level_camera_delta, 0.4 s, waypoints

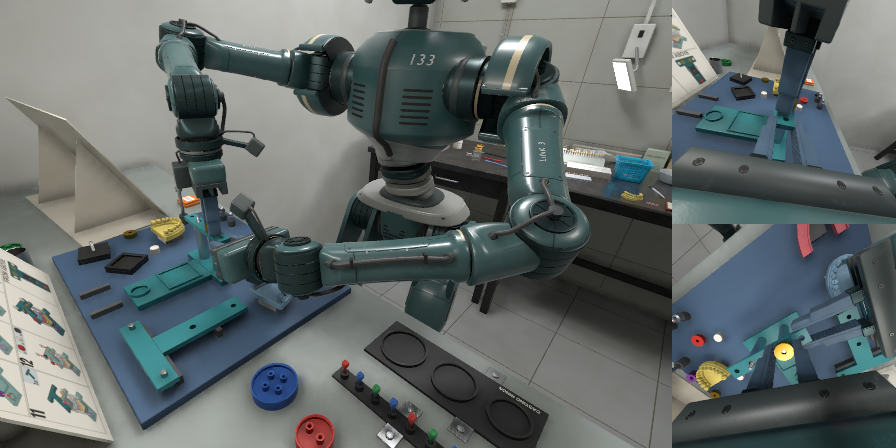R -207 278 527, 0 100 0, 48 0 -88, 25. L -182 303 502, -69 26 67, 70 0 71, 22. Base. Camera 1249, 1 46 89, 100 -3 0

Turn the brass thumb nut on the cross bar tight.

R500500500500609500475 L500500500500500500478 B500500500
